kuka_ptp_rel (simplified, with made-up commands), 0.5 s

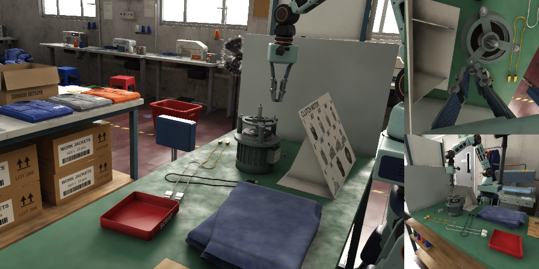R joints 38 22 21 103 -9 56 -132, 472 -171 272, 1 -1 -100, 88 48 0, 12. Torso joints 439. Base. Camera 63 1067 520, 48 -82 -31, -86 -51 5

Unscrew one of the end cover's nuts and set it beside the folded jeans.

PTP_REL {A1 -10.91, A2 -2.20, A3 1.90, A4 1.86, A5 0.20, A6 0.63, A7 19.21}
GRIP(0.2)
